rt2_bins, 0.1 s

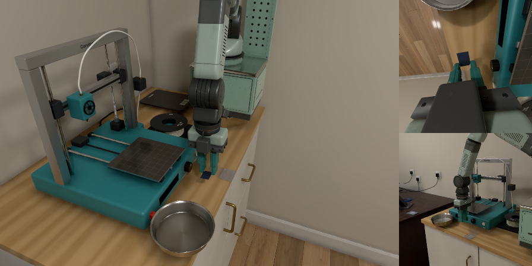R 450 89 75, 0 5 -100, 3 -100 -5, 23. Camera 1026 289 558, -79 -32 -52, -38 92 2

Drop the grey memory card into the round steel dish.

0 145 128 129 128 128 128 198
